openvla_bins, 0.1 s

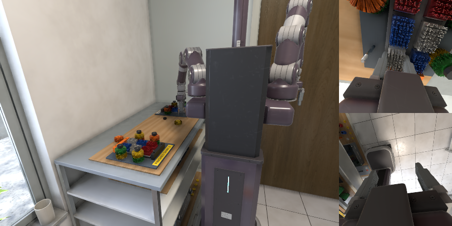R 690 -61 1035, 5 95 31, 92 7 -37, 94. L 106 -35 1499, 5 95 32, 37 -31 87, 38. Base. Camera 494, -5 -95 -31

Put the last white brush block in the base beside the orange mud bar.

128 128 128 128 128 128 255 128 132 129 128 128 128 76 128 128 128
